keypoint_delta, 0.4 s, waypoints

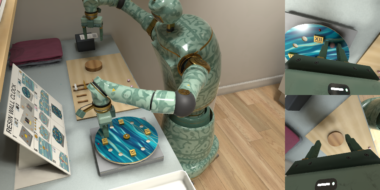R -276 657 1415, -1 100 0, 100 1 -10, 80. L -144 755 758, 1 100 0, -31 0 95, 27. Base. Camera 820, 0 60 80, 100 -1 0

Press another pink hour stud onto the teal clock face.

R500500500 L502468517498500505501500496 B500500500
